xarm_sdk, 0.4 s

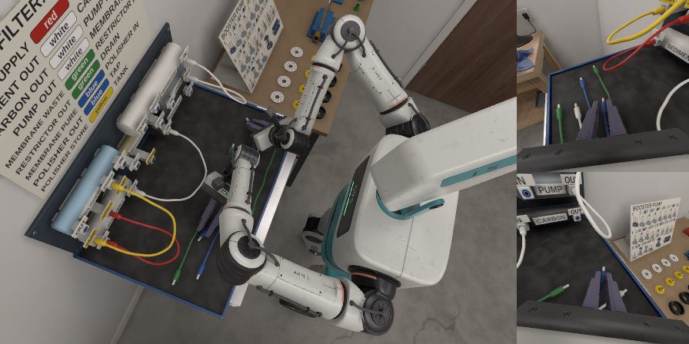R 475 -205 48, 58 -41 -71, -57 -82 1, 12. L 474 171 36, 17 69 -71, 97 -24 0, 18. Base. Camera 343 349 1030, 5 -38 -92, -93 -36 10
right.set_servo_cartesian([474.8, -205.3, 47.5, 179.5, -44.9, -34.6])
right.set_gripper_position(80)
left.set_servo_cartesian([474.1, 170.7, 36.3, -179.8, -45.1, 75.9])
left.set_gripper_position(122)
base.move(0.0, 0.0, 0.0)

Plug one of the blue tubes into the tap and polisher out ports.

right.set_servo_cartesian([474.7, -205.2, 47.8, 179.6, -44.9, -34.6])
right.set_gripper_position(0)
left.set_servo_cartesian([470.3, 173.8, 28.1, -179.9, -45.0, 77.4])
